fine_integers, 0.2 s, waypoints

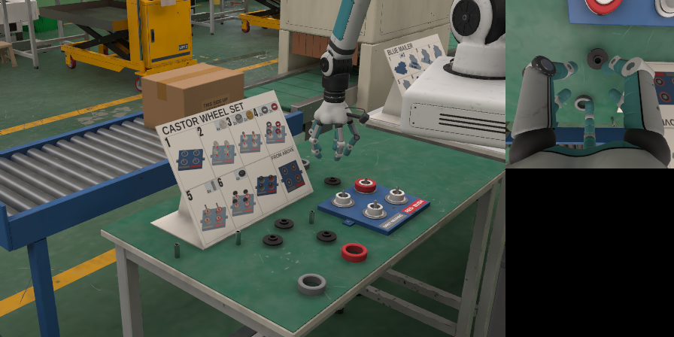R 457 -316 91, -1 0 -100, 93 37 -1, 69, tips 0 -42 146, 40 -13 146, 25 35 147, -25 34 147, -40 -13 146. Base. Camera -46 1240 722, 40 -83 -39, -90 -44 1
45706,-31563,9070,-17540,-25971,21,6936,0,-4249,14648,4025,-1292,14620,2508,3490,14688,-2524,3427,14676,-4041,-1329,14640,0,0,0

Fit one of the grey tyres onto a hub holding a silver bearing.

50408,-33528,8882,-17577,-26018,18,6933,0,-4219,14639,4018,-1291,14626,2552,3570,14678,-2527,3414,14682,-4129,-1284,14636,-11,26,1
